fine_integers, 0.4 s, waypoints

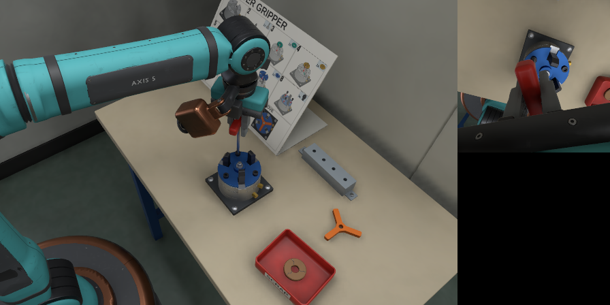R 604 11 174, 0 -1 -100, 67 -75 0, 17. Camera 324 -507 840, 27 55 -79, 90 -44 0
60366,1119,17448,29287,11179,-93,1690

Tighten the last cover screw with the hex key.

60335,1048,18271,28303,13530,-111,0
